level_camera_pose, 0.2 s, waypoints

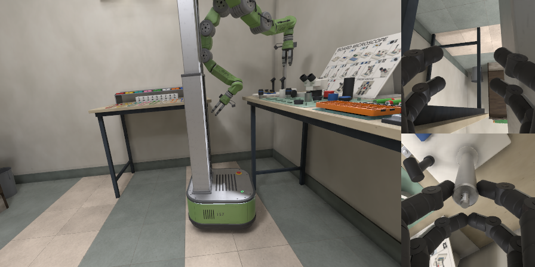R 606 -81 1361, 0 100 0, 54 0 84, 19, tips 19 -19 146, 18 16 146, -18 6 142, -18 -7 142. L 94 213 1411, -66 74 15, -21 0 -98, 50, tips 18 33 147, 18 -33 147, -18 -33 147, -18 33 147. Base. Camera 943, -2 26 97, 100 8 0
R651480590500600500554500584019t500500500i500500500m500500500r500500500 L523553603434574515479500402050t500500500i500500500m500500500r500500500 B500500500

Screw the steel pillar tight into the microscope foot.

R649480588500600499599500515005t500511496i501490496m500498499r500502499 L524553603435574514479500402050 B500500499
